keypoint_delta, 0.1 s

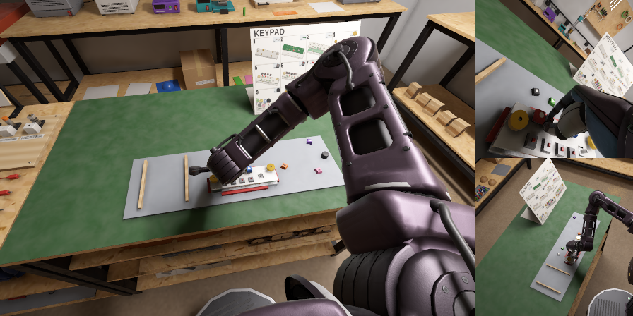R -22 510 356, 1 100 5, 11 -5 99, 3, tips 12 27 105, 13 49 106, 5 37 59, -8 34 53, -17 33 48. Base. Head -24 52. Camera 558, 0 78 62, 100 0 0

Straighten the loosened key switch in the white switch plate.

R501498500500499505498499496t501508498i501492498m500500499r500500499l500500499 B500500500 E501500
